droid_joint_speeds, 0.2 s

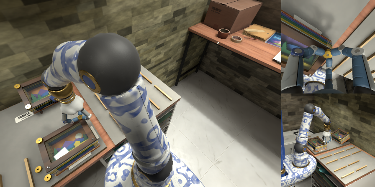R joints -15 13 3 116 -1 51 105, 426 117 98, 0 0 -100, 5 -100 0, 19, tips 0 -18 132, 15 8 131, -14 11 133. Torso joints 543. Base. Camera 0 103 663, 50 -40 -77, -63 -78 0

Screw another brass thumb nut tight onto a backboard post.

[-0.01, -0.01, 0.00, 0.01, 0.01, 0.01, 0.08, 0.98, 0.000, 0.000, 0.000, 0.004, 0.005, 0.006, -0.001, -0.005, -0.004, 0.000, 0.000, 0.000, 0.00]
